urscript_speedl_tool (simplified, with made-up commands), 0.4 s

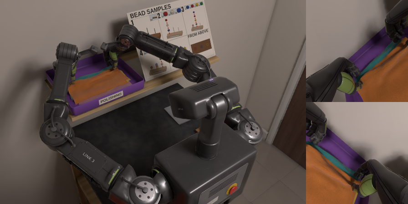R -172 728 1104, -4 100 3, -65 -5 76, 19, tips 15 30 124, 21 64 126, 4 64 125, -12 64 121, -28 66 109. L -327 724 991, -2 100 5, 47 5 -88, 19, tips 15 -30 124, 21 -64 126, 4 -64 125, -13 -64 121, -27 -67 109. Base. Camera 1119, 1 65 76, 100 -2 0

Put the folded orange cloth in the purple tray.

right: speedl(in_tool([-0.002, 0.020, 0.002, 0.00, 0.00, 0.00]), a=5)
right: rq_move(175)
right: set_thumb([0.000, -0.008, 0.001])
right: set_index([0.000, 0.009, 0.001])
right: set_middle([0.000, 0.011, 0.000])
right: set_ring([0.000, 0.007, 0.000])
right: set_little([0.000, 0.008, 0.000])
left: speedl(in_tool([-0.002, -0.020, 0.002, 0.00, 0.00, 0.00]), a=5)
left: rq_move(176)
left: set_thumb([0.000, 0.008, 0.000])
left: set_index([0.000, -0.008, 0.000])
left: set_middle([0.000, -0.010, 0.000])
left: set_ring([0.000, -0.009, 0.000])
left: set_little([0.000, -0.008, 0.000])
set_base([0.000, 0.000, 0.000])
